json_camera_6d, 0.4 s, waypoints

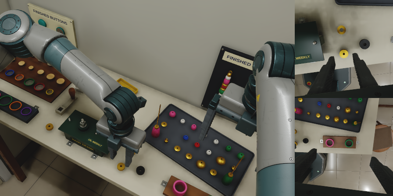R 192 118 616, -7 65 76, 83 46 -31, 128. L -81 186 832, -7 65 75, 89 39 -25, 42. Camera 822, 7 -65 -76
{"right": {"position": [0.192, 0.118, 0.616], "rotation": [0.551, -0.605, 0.575, 0.831, 0.458, -0.314], "gripper": 0.128}, "left": {"position": [-0.081, 0.186, 0.832], "rotation": [0.456, -0.651, 0.608, 0.887, 0.388, -0.250], "gripper": 0.042}}

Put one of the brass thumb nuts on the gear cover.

{"right": {"position": [0.191, 0.118, 0.616], "rotation": [0.551, -0.605, 0.575, 0.832, 0.458, -0.315], "gripper": 0.128}, "left": {"position": [-0.085, 0.219, 0.871], "rotation": [0.456, -0.651, 0.606, 0.887, 0.386, -0.254], "gripper": 0.042}}
